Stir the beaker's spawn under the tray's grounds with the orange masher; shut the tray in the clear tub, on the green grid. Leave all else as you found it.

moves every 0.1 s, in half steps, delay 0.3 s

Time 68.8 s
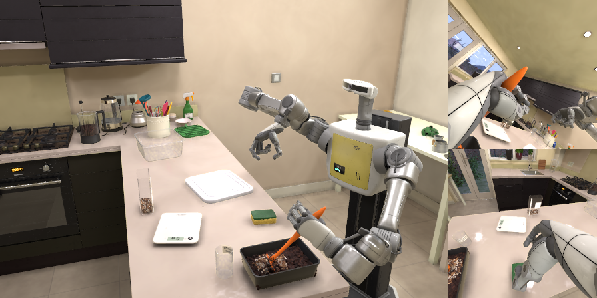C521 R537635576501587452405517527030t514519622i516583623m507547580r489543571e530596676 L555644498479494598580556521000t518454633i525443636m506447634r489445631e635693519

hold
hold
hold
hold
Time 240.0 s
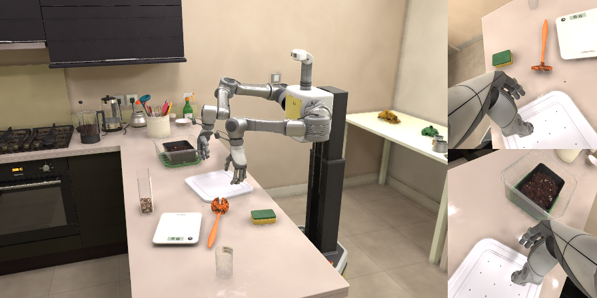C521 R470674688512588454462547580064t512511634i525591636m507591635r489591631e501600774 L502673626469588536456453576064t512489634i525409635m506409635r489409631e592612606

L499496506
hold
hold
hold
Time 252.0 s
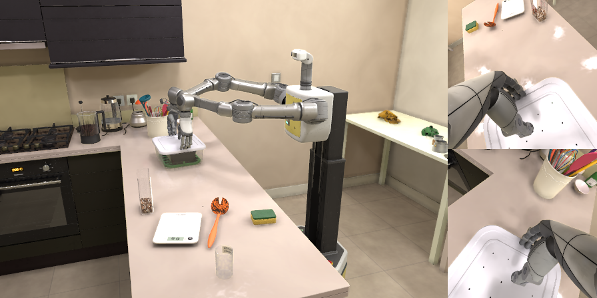C521 R416666775506588453470546583062t512511634i525589635m507589635r489590632e494600828 L435667725472588538464454581061t512489634i525412635m507412635r488410631e520615690

Ri500504500m499505501 Li500493500
R503514497r500502500 Lm500493501
R503516497i500505500 L502514501i500493500
R503518497m500506501 L502518500i500492500m499493502r500497501
R503522497i500506500 L502520500m499492502
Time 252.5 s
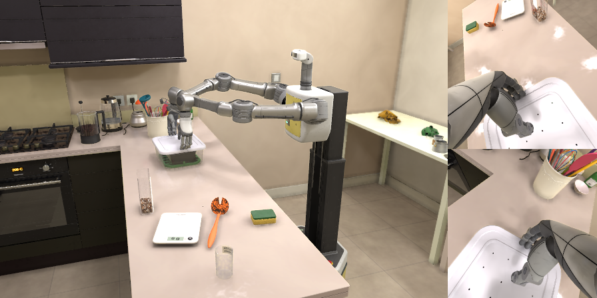C521 R416666775506588453470546584062t512511634i525589636m506589635r489591631e494600828 L435667725472589537464454581062t512489634i525411635m507411635r489409631e520615690

R503522497m500506501 L502520500i500491500
Rm500507501 L502522501m499491502
R503522497i499507500r500503500 Li500490500m499490502r500496501
Rm499508502
Li500489500m499489502r499495501
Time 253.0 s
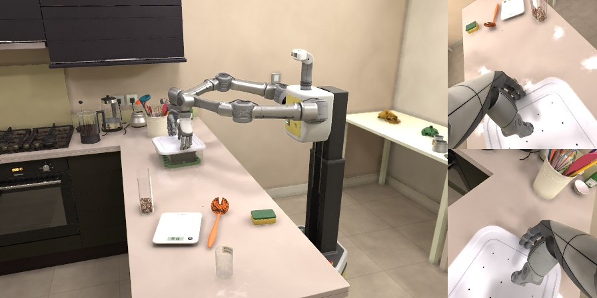C521 R416667775506588454470546584062t512511634i525589635m507589635r489591631e494601828 L435667725472589537464454582061t512489634i525412635m507412635r489410631e520616691

Ri499508500m499509502 Lm499488502
L502520500i500488500
R504516499i500509500m500510502 L502514500m499487502r499494500
R504506499 L501506498i500487500
R503488503m500510502e501490498 L505488495m499487501
R500466508m500510501 L508466490m499487501
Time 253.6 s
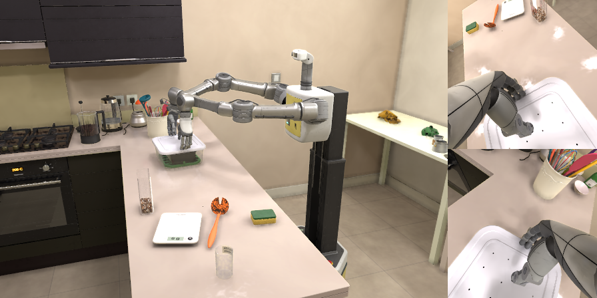C521 R416667775505589454470545584062t512511634i525589635m506589635r488591631e494601828 L435667725473589537464455582062t512489634i525411635m507411635r489410631e520615691

R497436515r500499500 L510438483i500493499r500501500
R500414518i500496500m500498499r500498500 L514416480i500506500m500504500r500504500
R499406523500500500500i500494500m500493499 L519408475i500509500m501510499
R497412523i500494500m500493499 L519412475i500508500m501510499e507452494
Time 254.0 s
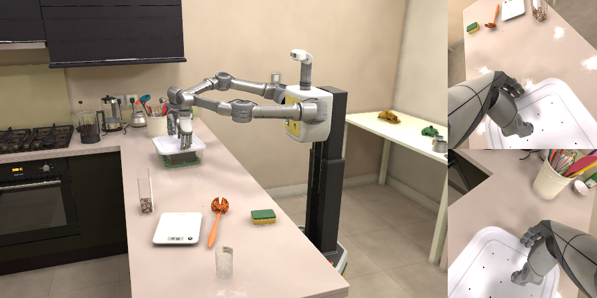C521 R415665775507588453471547584070t512511634i525597635m506597637r489594631e495598828 L435665725473589538464454581073t512489634i525400636m506400636r488404631e520614689

R496434517 L511434479i500504500e505460503
R496458511 L507458484i500502500
R499480504 L504482493
hold
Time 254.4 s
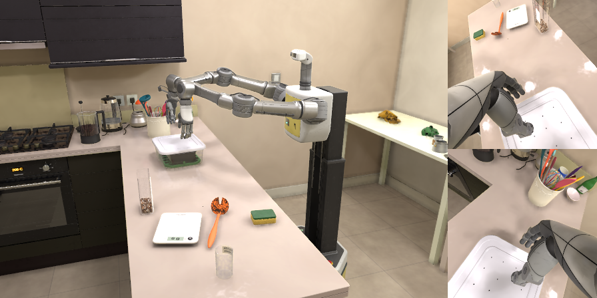C521 R414647780507588453471547583065t512511634i525592635m506593635r489592631e496591829 L437647720472588538464453581066t512489634i525407635m506407636r488408631e521605685

hold
hold
hold
hold
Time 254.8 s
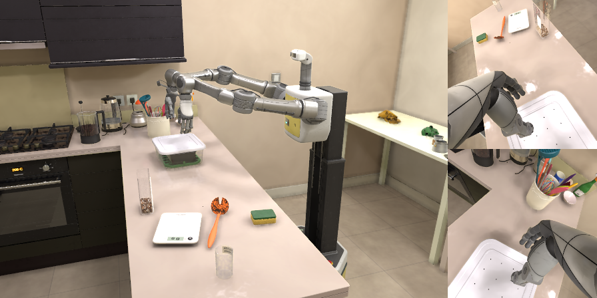C521 R413642781507588453471547583064t512511634i525591635m506592635r489592631e497589828 L437642719472588538464453581064t512489634i525409635m507409635r488408631e522601684

R504498499 L505500497
hold
hold
hold
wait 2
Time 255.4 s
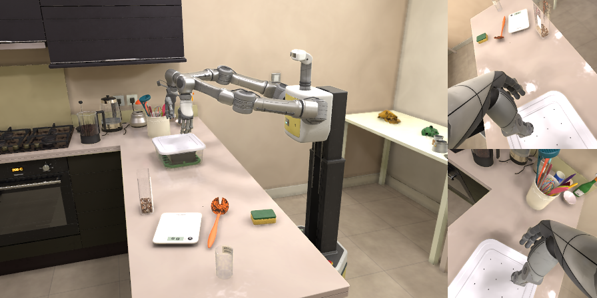C521 R413642781507588453471547583064t512511634i525591635m506592635r489592631e497589828 L437642718472588538464454581064t512489634i525409635m507409635r488408631e522601684

hold
hold
hold
hold
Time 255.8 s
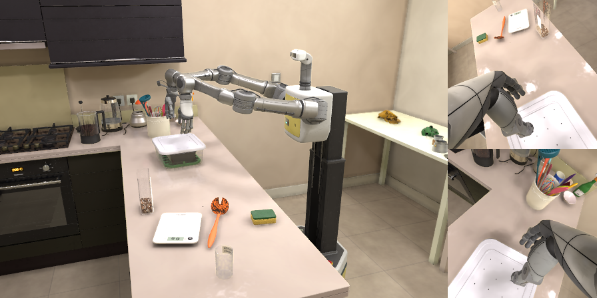C521 R413642781507588453471547583064t512511634i525591635m506592635r489592631e497589828 L438642718472588538464454581064t512489634i525409635m507409635r488408631e522601684

hold
hold
hold
hold
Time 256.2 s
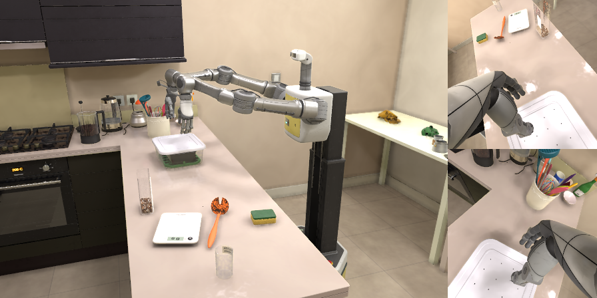C521 R413642781507588453471547583064t512511634i525591635m506592635r489592631e497589828 L438642718472588538464454581064t512489634i525409635m507409635r488408631e522601684

done
